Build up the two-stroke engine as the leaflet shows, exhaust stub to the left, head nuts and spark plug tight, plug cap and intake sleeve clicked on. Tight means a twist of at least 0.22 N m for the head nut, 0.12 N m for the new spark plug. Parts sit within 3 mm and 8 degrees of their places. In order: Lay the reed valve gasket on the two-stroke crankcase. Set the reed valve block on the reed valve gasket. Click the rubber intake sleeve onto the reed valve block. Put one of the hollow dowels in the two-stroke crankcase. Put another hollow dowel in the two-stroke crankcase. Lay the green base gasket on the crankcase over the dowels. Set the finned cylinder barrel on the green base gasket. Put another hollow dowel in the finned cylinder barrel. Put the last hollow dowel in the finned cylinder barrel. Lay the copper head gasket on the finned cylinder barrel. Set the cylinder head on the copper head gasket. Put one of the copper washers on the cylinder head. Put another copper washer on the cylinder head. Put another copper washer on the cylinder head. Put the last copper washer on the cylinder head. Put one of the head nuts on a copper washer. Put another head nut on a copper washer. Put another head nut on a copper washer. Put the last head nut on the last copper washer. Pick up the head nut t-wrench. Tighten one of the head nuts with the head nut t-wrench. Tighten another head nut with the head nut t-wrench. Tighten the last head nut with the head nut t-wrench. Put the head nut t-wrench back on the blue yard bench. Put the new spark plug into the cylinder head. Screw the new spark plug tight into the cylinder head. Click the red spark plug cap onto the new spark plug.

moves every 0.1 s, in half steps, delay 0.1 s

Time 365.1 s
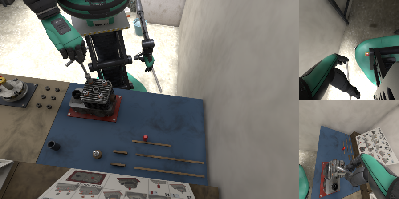C561 R444605345489599505574511434002t514537624i524552626m506555626r490542557l478541552e346562364 L497723443456576548439436546096t515512623i521394624m504394625r487393622l472396602e485633505

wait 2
Rt500504499m500497499
Rt500501500i500499500m500499500
Rt500499500i500501500m500501500
R500500502t500499500i500502500m500502500
Rt500498500i500503500m500503500
R500500500t500497500i500503500m500503500
Rt500492500i500511500m500508500r500500502l500499502
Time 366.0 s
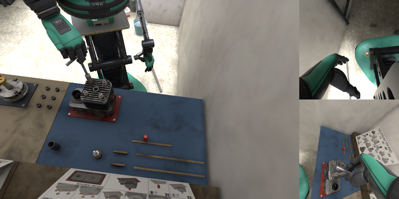C561 R444605345489599505574511434008t514534624i524555626m506558626r490542557l478541552e346562364 L497723443456576548439436546096t515512623i521394624m504394625r487393622l472396602e485633505

Rt500494500l501498503
Rr500498506l500499502
Rr500499505l501498503
Rt501500500r500500504l501499503
